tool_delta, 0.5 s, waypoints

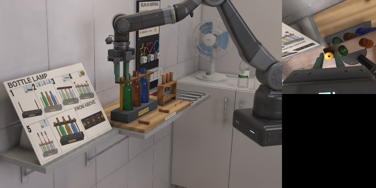R -74 378 1676, 0 100 0, 70 0 71, 35. Camera 586, 0 26 97, 100 -2 0

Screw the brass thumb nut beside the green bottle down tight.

R499500500500500492465
